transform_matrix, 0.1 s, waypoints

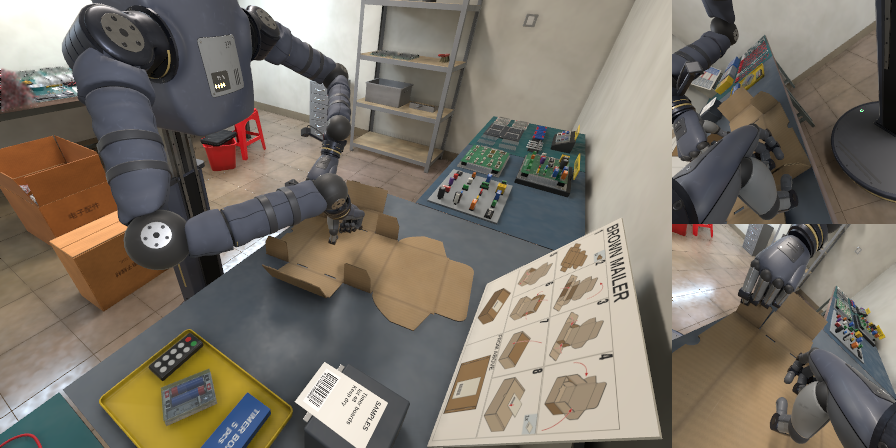R 432 -29 47, -1 0 -100, 9 100 0, 11, tips 17 28 106, 18 65 107, 6 43 74, -10 40 66, -21 39 59. L 307 111 55, 0 -1 -100, 9 100 -1, 12, tips 17 -27 106, 18 -65 107, 6 -43 73, -10 -40 66, -21 -39 59. Base. Camera 630 -656 557, -26 77 -58, 94 35 5
right matrix: -0.996 0.086 -0.006 0.432 0.086 0.996 0.003 -0.029 0.007 0.002 -1.000 0.047; gripper: 0.011; thumb: 0.017 0.028 0.106; index: 0.018 0.065 0.107; middle: 0.006 0.043 0.074; ring: -0.010 0.040 0.066; little: -0.021 0.039 0.059
left matrix: -0.996 0.086 -0.001 0.307 0.086 0.996 -0.006 0.111 0.001 -0.006 -1.000 0.055; gripper: 0.012; thumb: 0.017 -0.027 0.106; index: 0.018 -0.065 0.107; middle: 0.006 -0.043 0.073; ring: -0.010 -0.040 0.066; little: -0.021 -0.039 0.059
base: 0.000 0.000 0.000

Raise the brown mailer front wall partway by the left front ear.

right matrix: -0.996 0.089 0.004 0.433 0.089 0.996 0.014 -0.019 -0.003 0.015 -1.000 0.000; gripper: 0.012; index: 0.017 0.067 0.107; middle: 0.006 0.044 0.075; little: -0.021 0.039 0.060
left matrix: -0.996 0.086 0.000 0.307 0.086 0.996 -0.014 0.111 -0.001 -0.014 -1.000 0.048; gripper: 0.014; thumb: 0.017 -0.026 0.107; index: 0.017 -0.067 0.108; middle: 0.006 -0.044 0.074
base: 0.000 0.000 -0.001
